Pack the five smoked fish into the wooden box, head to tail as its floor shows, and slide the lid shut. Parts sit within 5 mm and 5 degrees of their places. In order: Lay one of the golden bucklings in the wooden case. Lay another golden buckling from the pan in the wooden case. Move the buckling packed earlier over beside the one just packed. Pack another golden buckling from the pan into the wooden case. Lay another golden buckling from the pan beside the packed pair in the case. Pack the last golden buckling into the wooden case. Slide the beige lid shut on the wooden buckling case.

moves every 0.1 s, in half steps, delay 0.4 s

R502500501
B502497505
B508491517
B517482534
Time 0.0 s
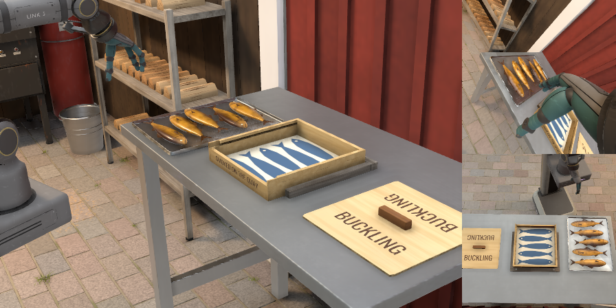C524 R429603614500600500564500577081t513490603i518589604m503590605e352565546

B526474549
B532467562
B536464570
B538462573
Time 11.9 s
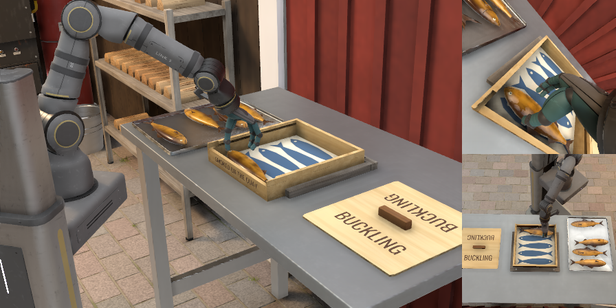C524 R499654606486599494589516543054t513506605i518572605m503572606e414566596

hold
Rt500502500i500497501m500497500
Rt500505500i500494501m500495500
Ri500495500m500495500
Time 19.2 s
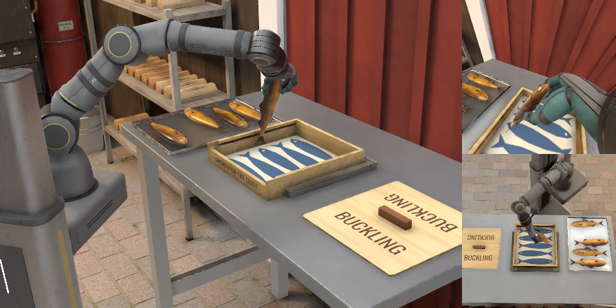C524 R522618608469580551586500551037t513513604i518567606m503558604e438581587

R538542438492500494500
R539542436492500494500
R538544438489500494500
R534546443486500492500
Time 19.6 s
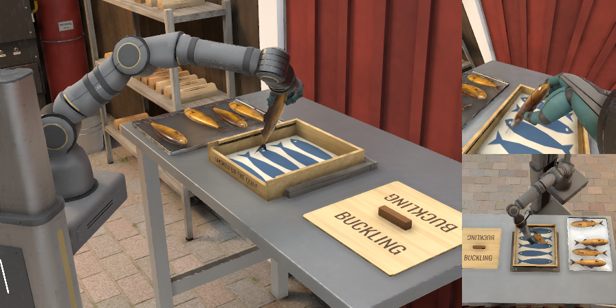C524 R526624603467577555586500551037t513513604i518567606m503558604e444586583

R528548454483500489500
R518546471480502487500
R509542489477502485500
R500538503474500485500e485460549
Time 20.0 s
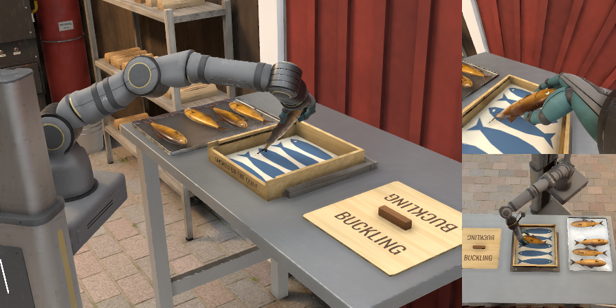C524 R532632592470581550586500552037t513513604i518567606m503558604e450596577

R495538506472500484500e483458555
R494536508472500484500
R494536508472500484500
R494536508472500484500
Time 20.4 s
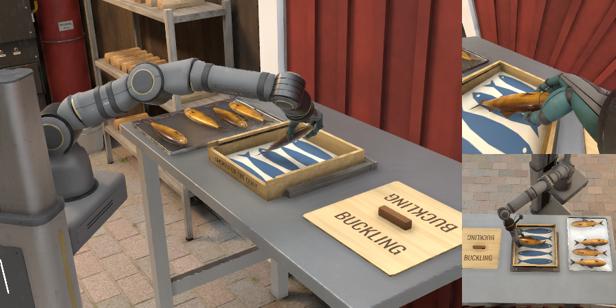C524 R535640586476588541586499551038t514513604i518567606m503559604e451600575

R494538508472500484500
R495538509474500485500
R494536508475500486500
R496532505479500489500i498488498m501496499
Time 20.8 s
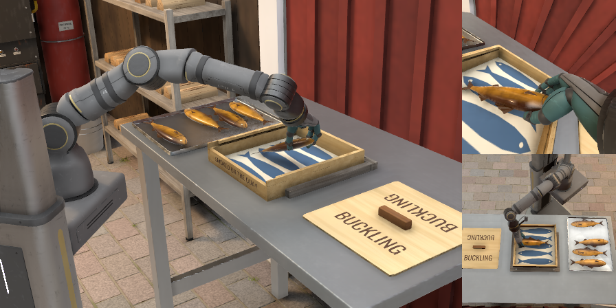C524 R535646587485595527586499551038t514513604i518567605m503560605e448593584

R496530505482500491500t500510499i498490499m501497499
R499528504486500492500
R499528504488500493500
R499528504488500493500t500510499i500493499
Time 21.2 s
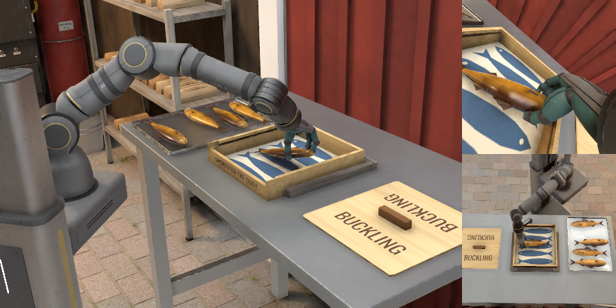C524 R534653588493599513586499551038t514513604i518566605m503561605e445589590

R498524503489500494500
R499516502
hold
R500502500498500499500
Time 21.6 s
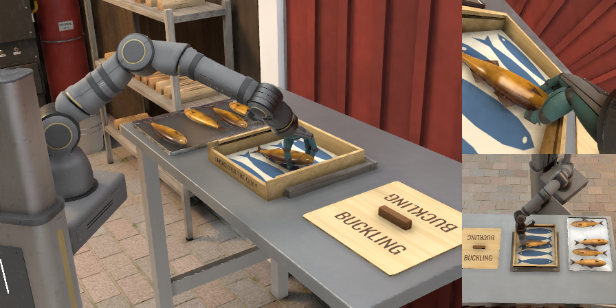C524 R534658588498600504586500551033t514515604i516563605m504558604e444588593

Rt500512498i500492499m500498500
Rt500513498m500497500
Rt500514497i500491499m500497499
R499500502
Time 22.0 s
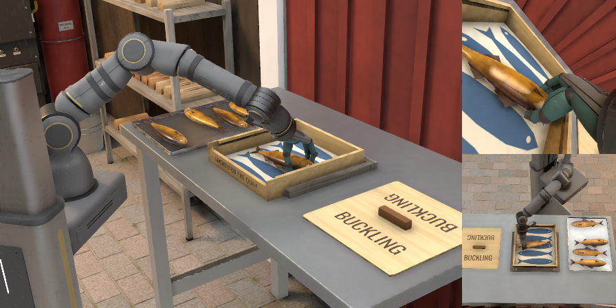C524 R534661588500600501586500551032t513515605i517562605m504558604e443588594

R500504503
R500506503t500507499i500496499m500499500
Rt500499500i499500500m500500501
R500502500i500502500m500502500
Rt501498500i500502500m500503500
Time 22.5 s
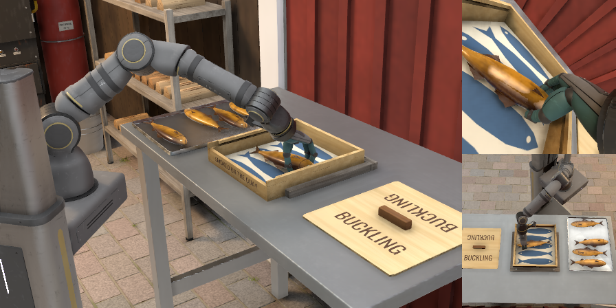C524 R534661588500600500586500551031t513516605i517562605m504557604e443588594

Rt501498500i500502500m500503500
Rt500497500i500502500m500504500
Rt500492500i500509500m500511501
Rt500488500i501514500m500514501
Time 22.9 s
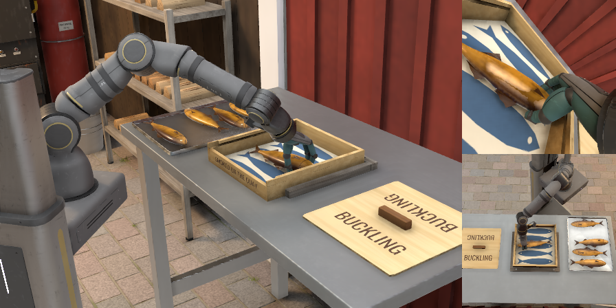C524 R534662588500600500586500551033t512514605i516563605m504557605e444588594

Rt500491500
Rt500497500i501504500m500506500
Ri500498500
Ri500497500
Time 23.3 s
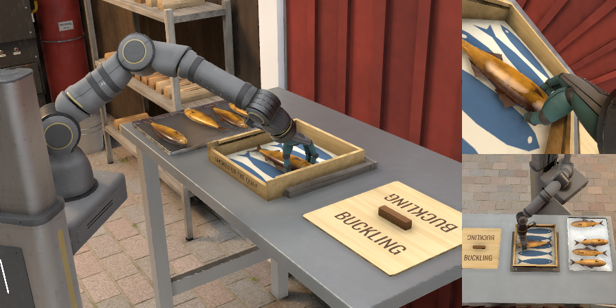C524 R534662588500600500586500551042t513510605i517567605m504563605e444588594

R499490502t500501500
R499474502
R499454502
R499436502
R500434503
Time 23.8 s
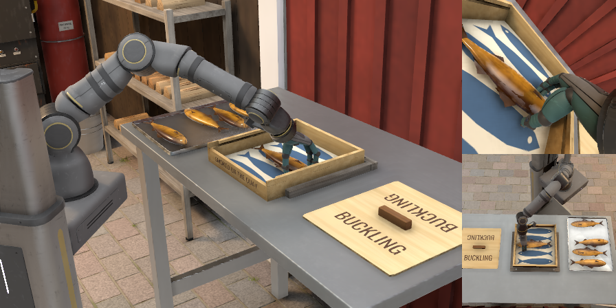C524 R534662588500600500586500551059t513503605i517575605m504574605e444588594

R499442502
R500460500
hold
hold
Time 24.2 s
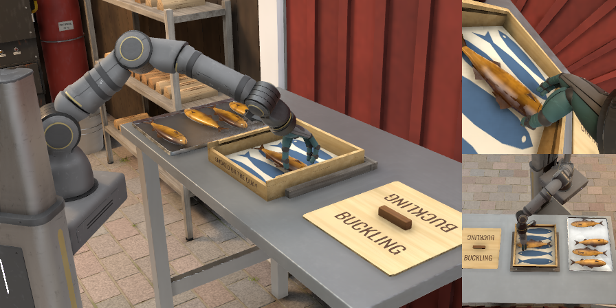C524 R534656588500600500586500551058t513504605i517575605m504574605e442586594

hold
hold
R496486515
R492476534t500501500i500499500
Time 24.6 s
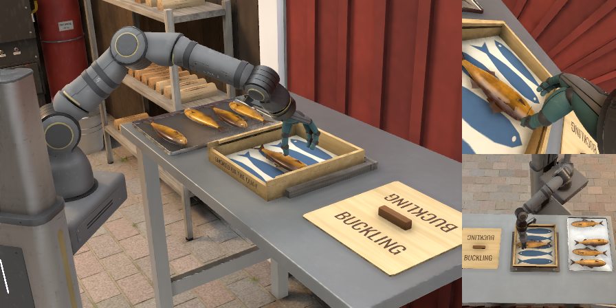C524 R534648588500600500586500551058t513504605i517575605m504574605e440584594

R482474569t500504500i500496500m500499500
R473484600t500501500i500499500
R465494624
R463500633e453482557
R462502638
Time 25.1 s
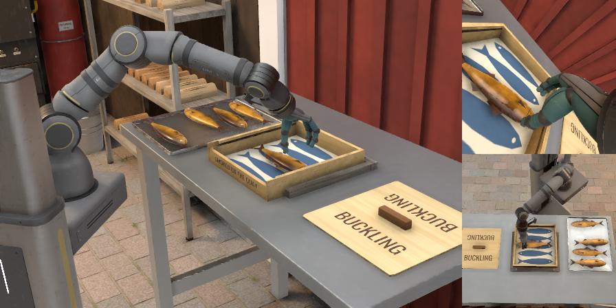C524 R534647589500600500586500551058t513504605i517575605m504574605e439583595

R464504639500502500500
R464502639
R462502638
R462502638
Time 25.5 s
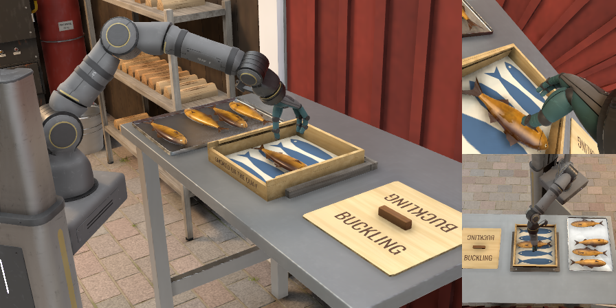C524 R529645607500600500586500551056t513505605i517573605m504574605e433579602

R462504638
R462504638
R464504636500502500500
R462502638
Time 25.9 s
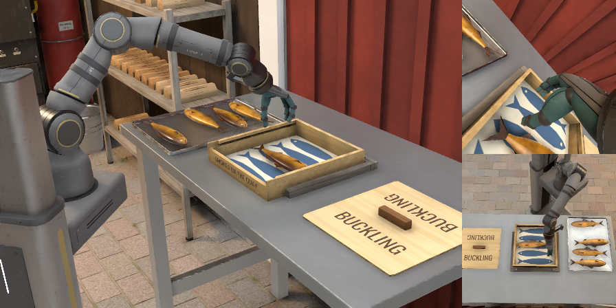C524 R523645630500600500586500550056t513505605i517574605m504574605e426579611

R462502638e478546561
R462504638
R464506636500500500500
R466512630
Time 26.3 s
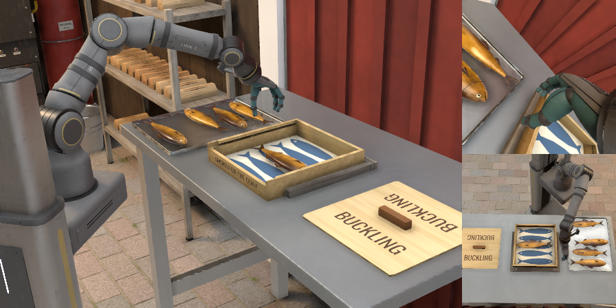C524 R517646653500600500587500550056t513505605i517574605m504574605e421581620

R467520618
R476532590
R484536561
R491532531
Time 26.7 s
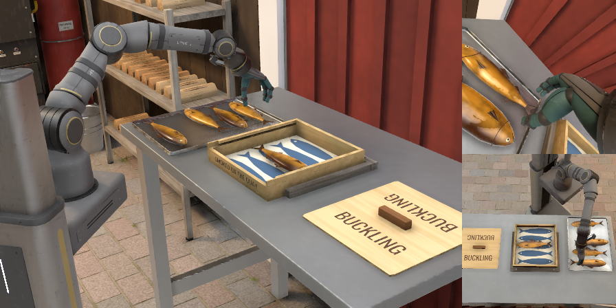C524 R511647676500600500587500549056t513505605i517574605m504574605e418590630

R497522513
hold
hold
hold
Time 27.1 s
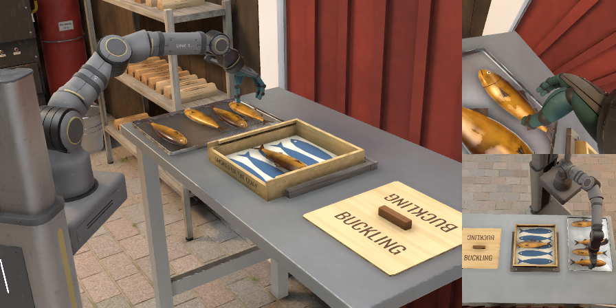C524 R506651693500600499587500549056t513505605i517574605m504574605e419599635

hold
hold
hold
R500500497
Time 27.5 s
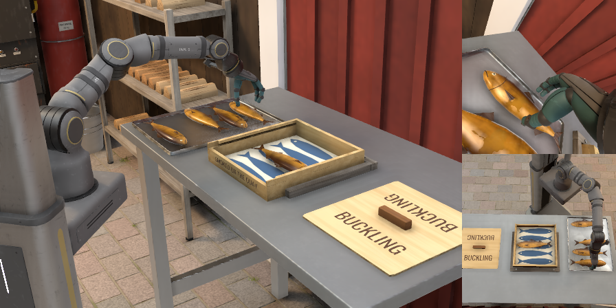C524 R506654695500600500587500550056t513505605i517574605m504574605e419601636

hold
hold
R501498498
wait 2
R498516499
R497530498
R495542496
R497538498
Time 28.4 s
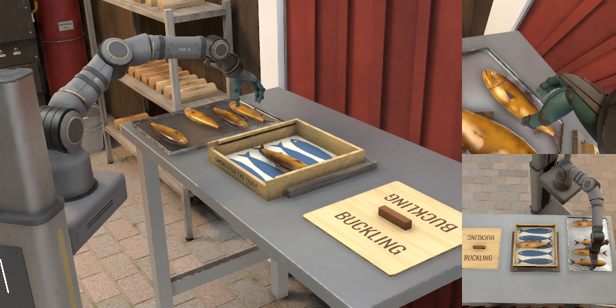C524 R506654694500600500587500550056t513505605i517574605m504574605e419600636

R500526497
hold
R500504500
Rt500502500i500496500m500497500
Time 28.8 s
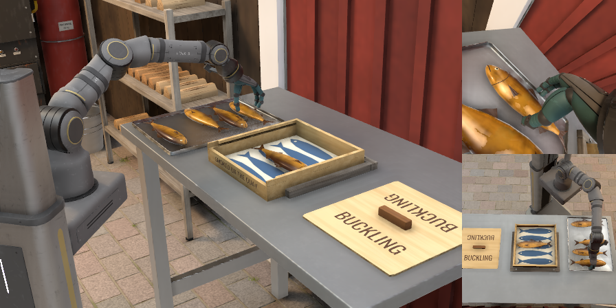C524 R505659694500600500587500550056t513505605i517574605m504574605e419601636

R500500500t500504500i500494500m500495500
Rt500504500m500495500
Rt500504500i500495500m500495500
Rt500504500i501500500m500495500
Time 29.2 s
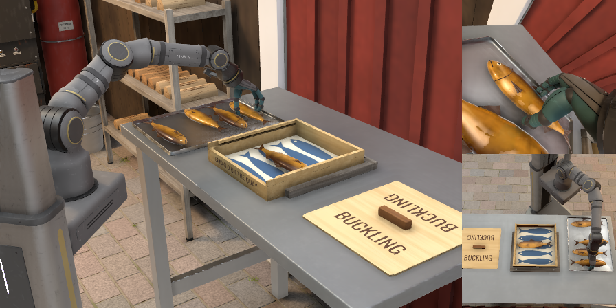C524 R505661694500600500587500550056t513505605i517573605m504573605e419602637

Rt500501500i500499500m500499500
Rt500505500i500497500
Rt500509499i500494500m500498499
R500496500t500510499m500497499
R500482500t500510499i500493499m500496499
